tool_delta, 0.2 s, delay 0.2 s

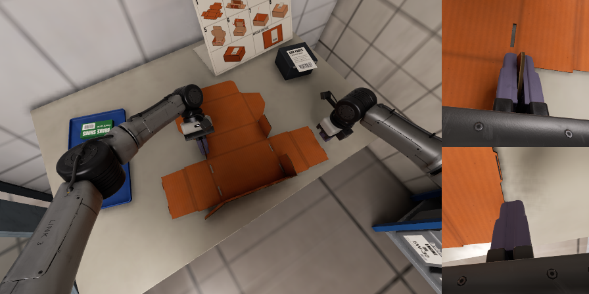R 360 636 328, 0 100 0, 91 0 41, 0. L -55 632 274, 27 64 -72, -94 0 -35, 3. Base. Head -6 66. Camera 677, 0 91 41, 100 0 0

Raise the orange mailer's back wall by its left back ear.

R500500500 L503500501500492500497 B500500500
